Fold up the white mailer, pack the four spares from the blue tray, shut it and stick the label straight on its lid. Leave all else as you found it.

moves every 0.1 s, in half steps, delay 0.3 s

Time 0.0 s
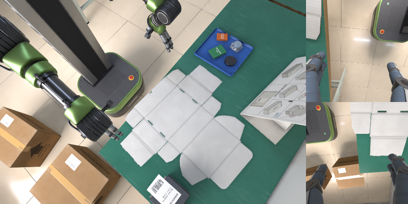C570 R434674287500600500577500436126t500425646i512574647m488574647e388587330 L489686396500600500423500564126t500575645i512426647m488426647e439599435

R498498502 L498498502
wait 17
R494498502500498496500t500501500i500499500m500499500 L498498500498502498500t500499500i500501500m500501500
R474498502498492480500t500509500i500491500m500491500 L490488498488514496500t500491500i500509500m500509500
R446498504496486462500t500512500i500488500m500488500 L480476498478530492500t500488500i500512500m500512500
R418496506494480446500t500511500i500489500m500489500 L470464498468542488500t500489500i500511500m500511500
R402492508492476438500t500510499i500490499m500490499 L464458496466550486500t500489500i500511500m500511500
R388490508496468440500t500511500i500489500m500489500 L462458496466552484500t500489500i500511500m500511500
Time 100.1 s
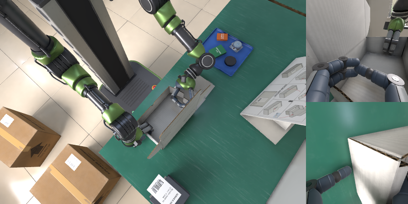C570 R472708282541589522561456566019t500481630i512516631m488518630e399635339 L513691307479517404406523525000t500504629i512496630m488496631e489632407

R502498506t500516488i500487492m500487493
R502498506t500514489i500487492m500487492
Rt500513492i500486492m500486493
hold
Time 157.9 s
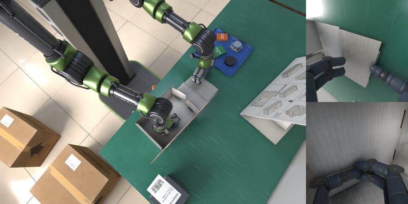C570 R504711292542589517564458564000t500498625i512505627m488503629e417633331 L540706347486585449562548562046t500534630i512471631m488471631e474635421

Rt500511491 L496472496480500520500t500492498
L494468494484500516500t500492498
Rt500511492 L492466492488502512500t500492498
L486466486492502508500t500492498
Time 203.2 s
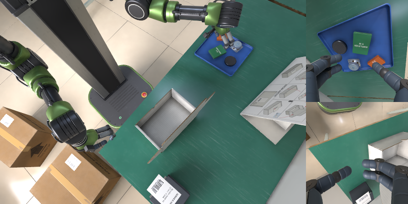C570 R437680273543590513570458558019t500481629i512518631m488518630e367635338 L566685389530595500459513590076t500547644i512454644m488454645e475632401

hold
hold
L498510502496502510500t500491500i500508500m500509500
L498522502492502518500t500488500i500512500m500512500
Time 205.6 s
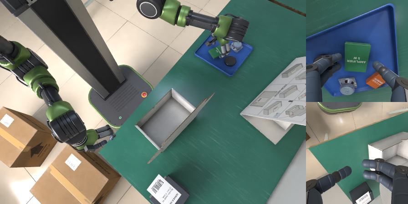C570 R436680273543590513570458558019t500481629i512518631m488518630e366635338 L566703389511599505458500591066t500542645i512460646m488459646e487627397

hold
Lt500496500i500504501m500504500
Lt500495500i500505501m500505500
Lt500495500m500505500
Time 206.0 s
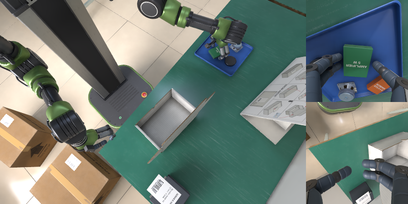C570 R436679273543589513570458558019t500481629i512518631m488518630e366635338 L566705389511599505458500591066t500542645i512460646m488459646e488627397

Lt500495500i500505500m500505500
Lt500495500i500505500m500505500
Lt500495500m500505500
Lt500499500i500505500m500501500
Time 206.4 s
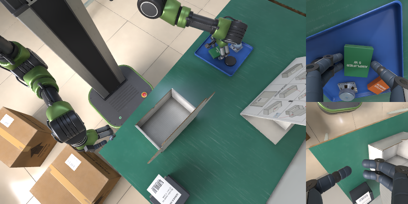C570 R436680273543589513570458558019t500481629i512518631m488518630e366635338 L566705389511599505458501591058t500538645i512462647m488463646e488627397

Lt500501500m500499500
Lt500501500i500505500
Li500505500
hold
hold
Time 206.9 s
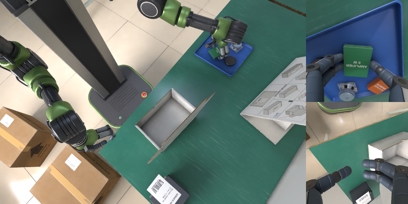C570 R436680273543589513570458558019t500481629i512518631m488518630e366635338 L566705389511599505458501591054t500536646i512464646m488465647e488627397

Li500505500
hold
Lt500499500i500501500m500501500
Lt500495499i500503500m500503500
Lt500492498i500505499m500506499
Lt500491498i500507499m500507499
L496500502i500508499
L496494502i500509499m500508499
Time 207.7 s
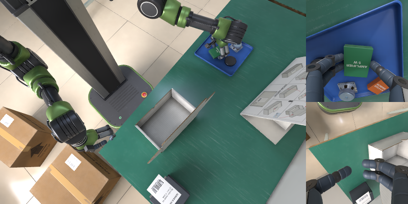C570 R436680273543589513570458558019t500481629i512518631m488518630e366635338 L566705389511599505458501591052t500535645i512465646m488465647e488627397

L498484502
L498464500t500492499
L500446500
L498452500
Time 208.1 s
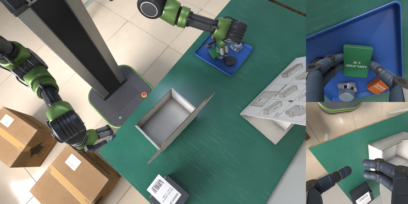C570 R436680273543590513570458558019t500481629i512518631m488518630e366635338 L566705389511599505458500591050t500533645i512466646m488466646e488627397

hold
hold
hold
hold
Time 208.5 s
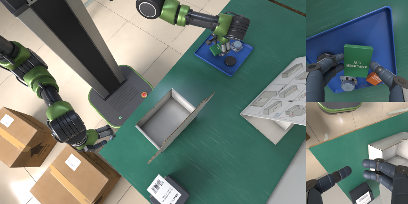C570 R436679273543590513570458558019t500481629i512518631m488518630e366635338 L566698389511599505458500591050t500534645i512467646m488467646e486628398

L474478462496516496500
L448458422494530492500
L426444390492544488500
L419442380490548486500
L417446378490548484500
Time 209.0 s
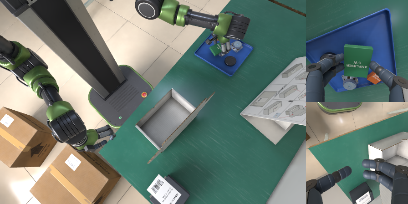C570 R437680273543590513570458558019t500481629i512518631m488518630e366635338 L565696387512599504461501592050t500534645i512467646m488467646e485628397

L417450376490548484500
L419456374492550484500
L419460374494550484500
L419466372496550490500
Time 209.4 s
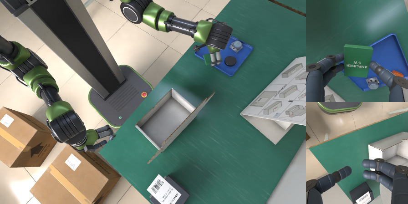C570 R436680273543589513570458558019t500481629i512518631m488518630e366635338 L552687366520598495487508599050t500534645i512467646m488467646e471632398

L419468372498550498500
L419474370502552508500
L421476370506552514500
L421482368510552512500
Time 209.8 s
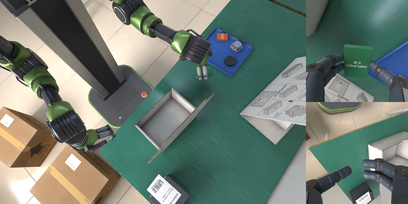C570 R436680273543590513570458558019t500481629i512518631m488518630e367635338 L539681345525596486516510598050t500534645i512467646m488467646e463634398

L419488368514550508500
L419498372516550504500
L423510378518550504500
L434534396514544502500
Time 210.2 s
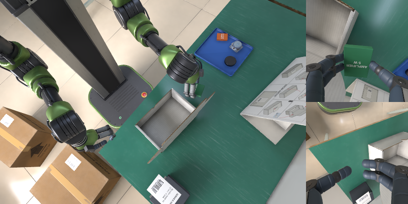C570 R436680273543590513570458558019t500481629i512518631m488518630e367635338 L526677323515598484544508590050t500534645i512467646m488467646e464632390

L448558416510534502500
L464592446506520502500
L478612470
L490608490
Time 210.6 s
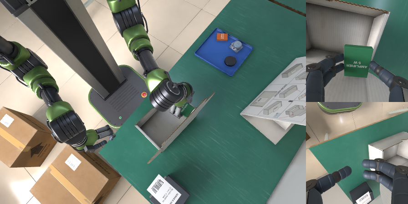C570 R436680273543589513570458558019t500481629i512518631m488518630e366635338 L514680303510599490566501575050t500534645i512467646m488467646e464628377

L496588498
L500560502
L500542502
L500526502
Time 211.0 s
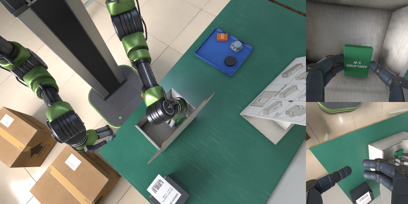C570 R436680273543589513570458558019t500481629i512518631m488518630e366635338 L510698297509599492571499571050t500534645i512467646m488467646e465625370

L500518502t500494499i500505499m500505499
L500508502t500498500i500502500m500502500
Lt500501500i500499500m500499500
Lt500502500i500498500m500498500
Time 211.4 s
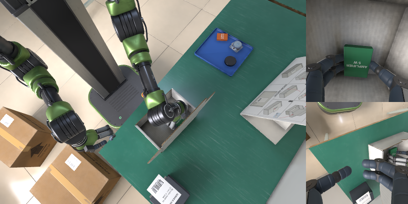C570 R436680273543589513570458558019t500481629i512518631m488518630e366635338 L510705297509599492571500571050t500534645i512467646m488467646e466624367

Lt500503500i500496500m500496500
Lt500504500i500495500m500495500
Lm500496500
Li500496500
Li500496500
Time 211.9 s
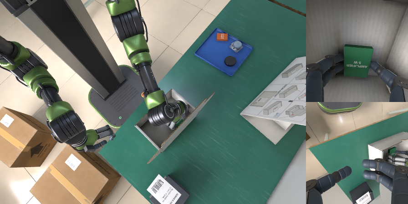C570 R436680273543589513570458558019t500481629i512518631m488518630e366635338 L510706297508599492571500571056t500537645i512465646m488464647e466624368

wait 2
Li500498501
hold
Lt500501500
hold
Li500499500
hold
